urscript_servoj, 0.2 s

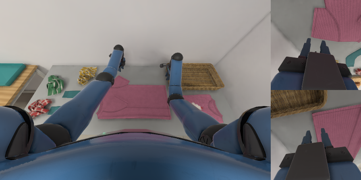R joints 9 35 75 0 -110 81, 624 -299 974, 0 0 -100, -100 0 0, 34. L joints -8 56 35 -4 -89 -115, 724 145 975, 4 7 -100, -84 54 0, 34. Torso joints 737. Base. Head 0 60. Camera 97 0 1646, 50 0 -87, 0 -100 0
servoj([0.1523, 0.6085, 1.3078, 0.0021, -1.9137, 1.4220]) # right
rq_move(163) # right
servoj([-0.1353, 0.9792, 0.6074, -0.0773, -1.5519, -2.0118]) # left
rq_move(163) # left
set_torso([0.737])
set_base([0.000, 0.000, 0.0000])
set_head([0.0021, 1.0479])

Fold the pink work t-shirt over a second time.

servoj([0.1523, 0.6130, 1.3174, 0.0021, -1.9278, 1.4219]) # right
servoj([-0.1354, 0.9766, 0.6304, -0.0773, -1.5726, -2.0133]) # left
set_torso([0.712])
set_base([0.000, 0.000, -0.0002])
